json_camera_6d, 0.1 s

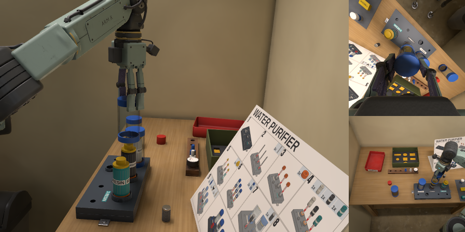R -116 -39 822, -4 96 29, -60 -25 76, 56. Base. Camera 459, 4 -96 -29
{"arm": {"position": [-0.116, -0.039, 0.822], "rotation": [-0.799, 0.145, -0.583, -0.600, -0.252, 0.759], "gripper": 0.056}, "base": [0.000, 0.000, 0.000]}

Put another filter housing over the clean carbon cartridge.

{"arm": {"position": [-0.117, -0.034, 0.824], "rotation": [-0.800, 0.145, -0.583, -0.599, -0.253, 0.760], "gripper": 0.046}, "base": [0.000, 0.000, 0.000]}
